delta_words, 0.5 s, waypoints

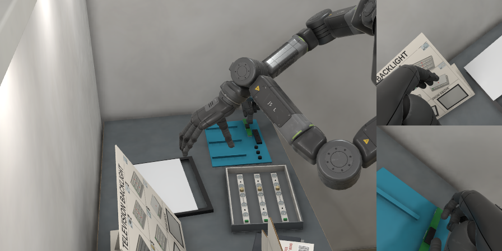R 156 995 1942, 1 100 -3, -10 3 99, 20, tips 16 23 107, 17 72 108, 6 44 74, -10 40 66, -22 39 60. L 11 774 1382, 0 100 0, 100 0 9, 96, tips 15 12 123, 21 -106 124, 4 -106 125, -13 -107 122, -28 -104 102. Base. Camera 1827, -2 46 89, 100 5 0

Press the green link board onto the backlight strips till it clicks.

R down 7 near 3 cw 1 close 1t500501500i500500500m500500499r500500500l500500500 L right 0 tipaway 0 B500500500
